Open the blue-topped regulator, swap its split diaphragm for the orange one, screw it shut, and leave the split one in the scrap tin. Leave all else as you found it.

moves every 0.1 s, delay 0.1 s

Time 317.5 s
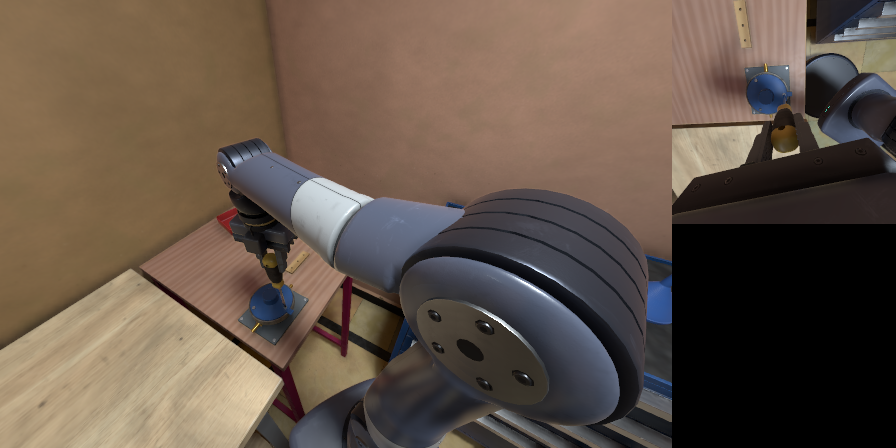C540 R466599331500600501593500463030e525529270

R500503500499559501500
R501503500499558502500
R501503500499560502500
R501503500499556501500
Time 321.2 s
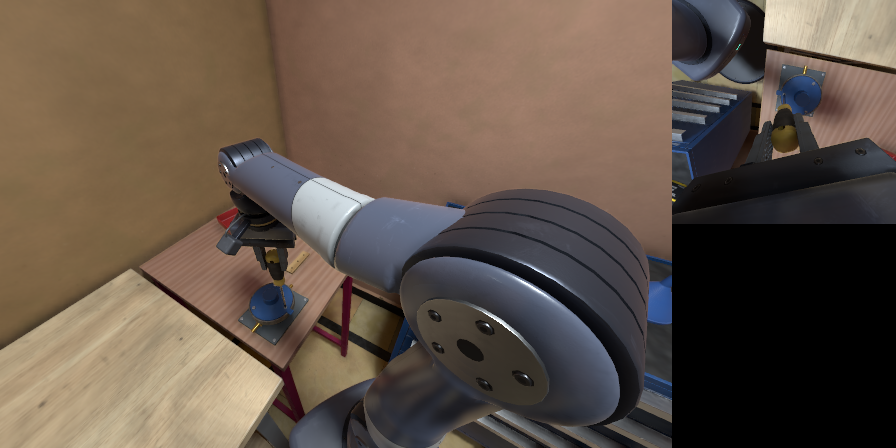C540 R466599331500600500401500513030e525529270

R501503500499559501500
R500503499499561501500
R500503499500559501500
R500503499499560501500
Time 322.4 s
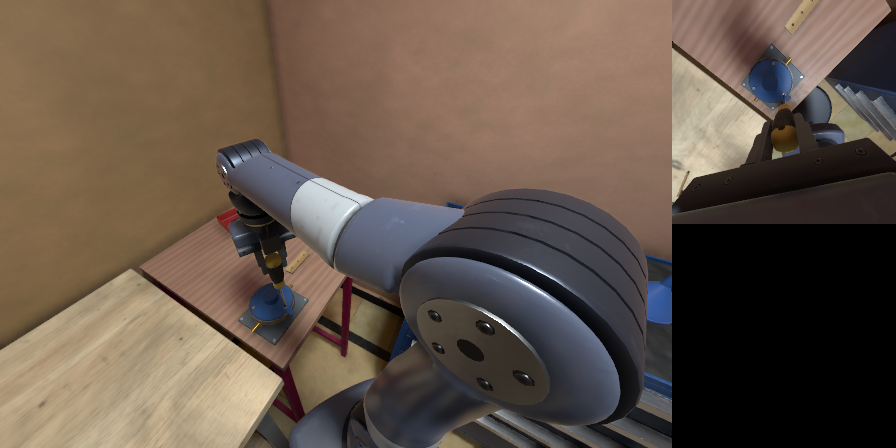C540 R466599331500600501592499539030e525529270

R500503500499559501500
R501503500500559501500
R501503500500560502500
R501503500499560502500
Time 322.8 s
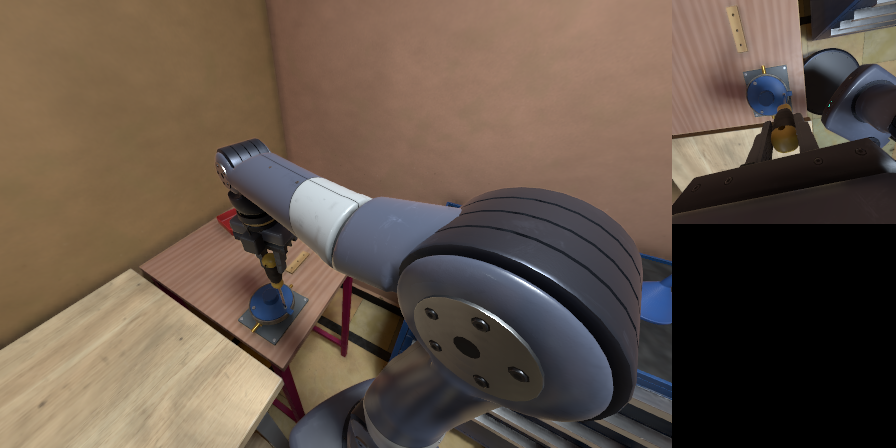C540 R466599331501600501589500454030e525529270

R500503501499560501500
R500504500499560501500
R501504500500555501500
R501504500500536501500
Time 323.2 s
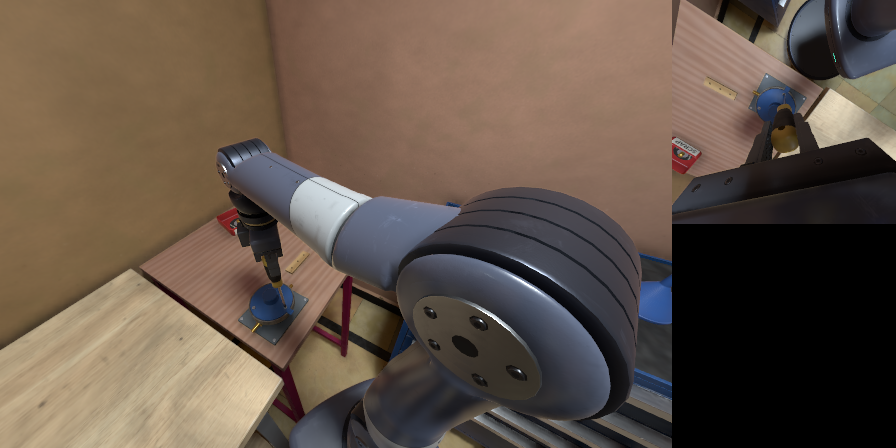C540 R466600332500600500521500402030e524529271

hold
hold
hold
R500499500
R500495500500497500500
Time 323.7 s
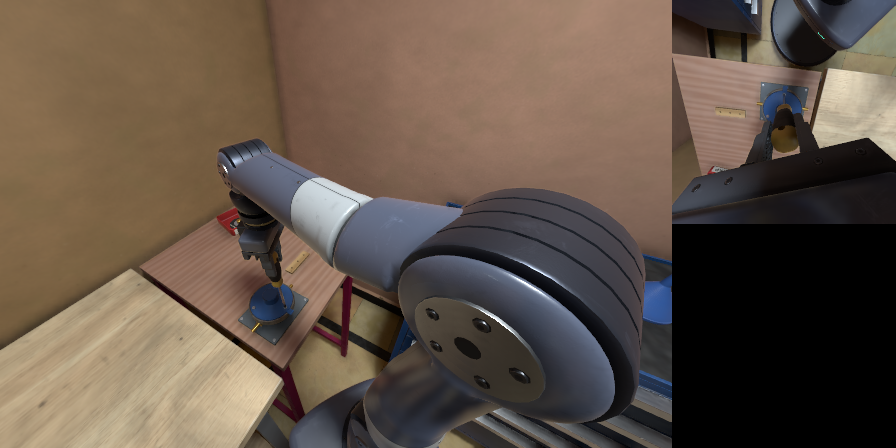C540 R466600332500600500490500401030e525529270

R500494500500477500500
R501496500500454500500
R501499500500443499500
R501500499500441499500
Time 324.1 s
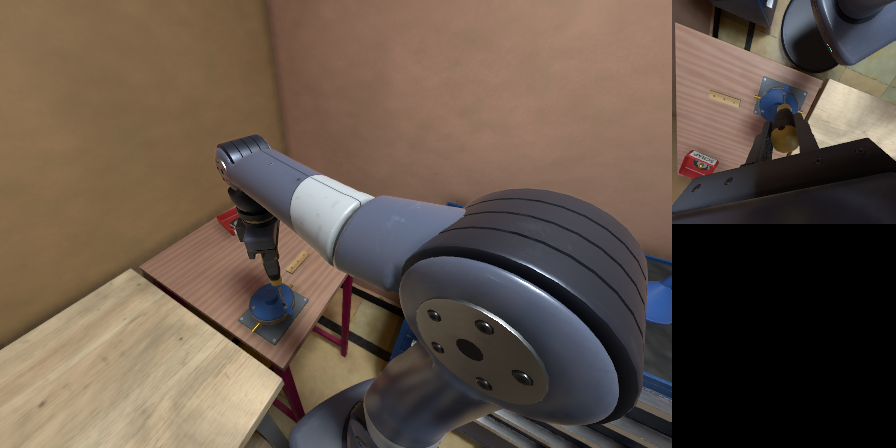C540 R466598331500600500524500403030e525529270

R500500499500442499500
R500499500500441499500
R501499500500440499500
R501500500500440499500
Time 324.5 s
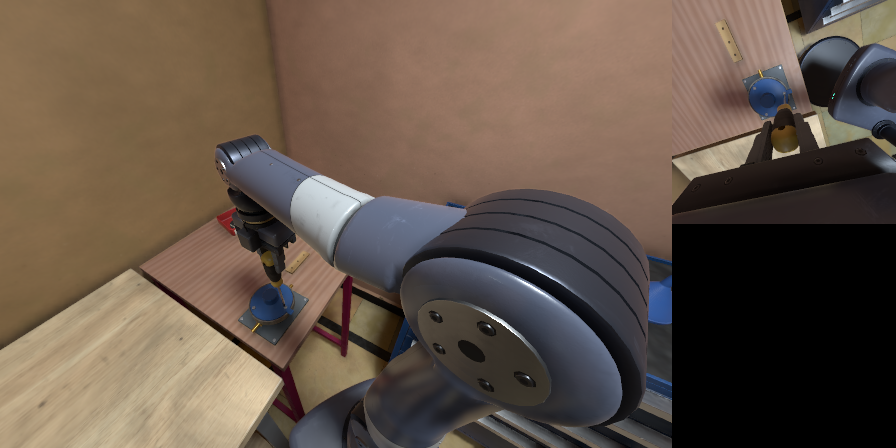C540 R466598331500600500590500456030e525529270

R501500499500441499500
R501500499500442499500
R502500500500441499500
R501500500500442499500
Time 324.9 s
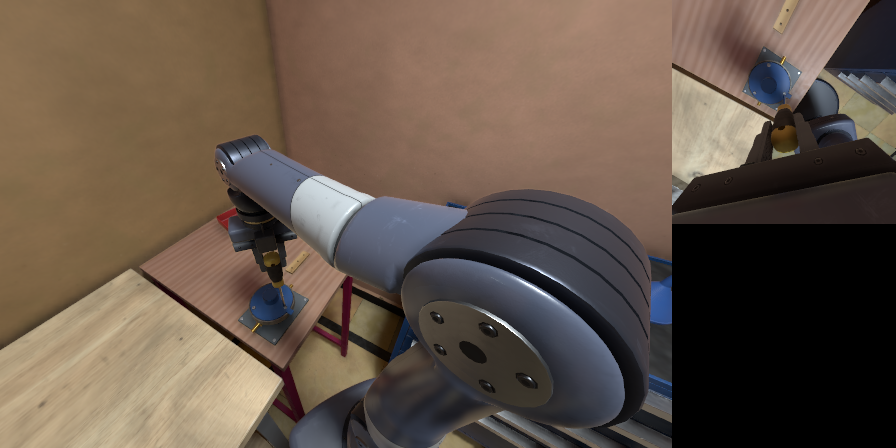C540 R466598331500600500590500543030e525529270

R501499500500442499500
R501499500500441499500
R502499501500440499500
R501500501500440499500
